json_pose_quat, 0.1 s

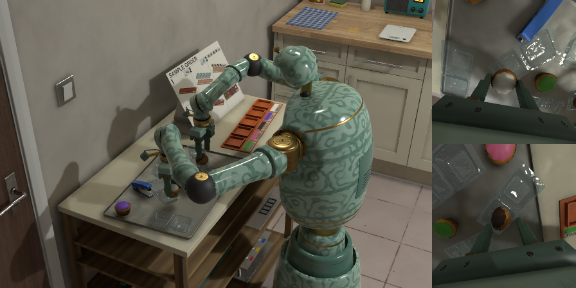R 484 68 70, 0 -1 -100, -2 -100 1, 52. L 468 335 74, 0 -1 -100, 23 -97 1, 52. Base. Camera -430 1733 1275, 39 -76 -53, -89 -45 -1
{"right": {"position": [0.484, 0.068, 0.070], "rotation": [0.005, 1.000, -0.011, -0.002], "gripper": 0.052}, "left": {"position": [0.468, 0.335, 0.074], "rotation": [0.005, 0.993, 0.114, -0.003], "gripper": 0.052}, "base": [0.000, 0.000, 0.000]}

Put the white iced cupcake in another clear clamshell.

{"right": {"position": [0.483, 0.068, 0.070], "rotation": [0.003, 1.000, -0.011, 0.001]}, "left": {"position": [0.467, 0.335, 0.074], "rotation": [0.003, 0.994, 0.113, 0.003]}}
